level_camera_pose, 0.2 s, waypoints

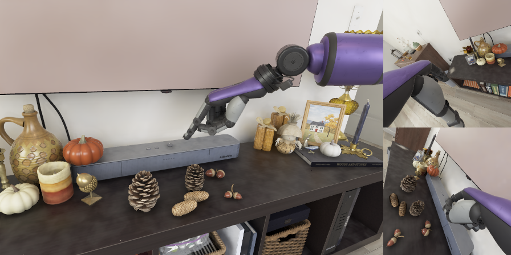R 103 303 693, -11 99 3, -92 -11 37, 0, tips 58 137 165, 50 186 217, 9 71 112, -17 66 103, -38 66 95. L -259 19 49, 0 100 0, 92 0 -38, 168, tips 26 19 216, 37 -182 218, 7 -183 219, -22 -184 213, -49 -181 180. Camera 424, 2 35 94, 100 -5 0
R526576423489599503408489537000t500500500i500500500m500500500r500500500l500500500 L435505262500600500592500462168t500500500i500500500m500500500r500500500l500500500

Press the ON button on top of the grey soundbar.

R522580427484599506409483537000t500500501i501507496l500500501
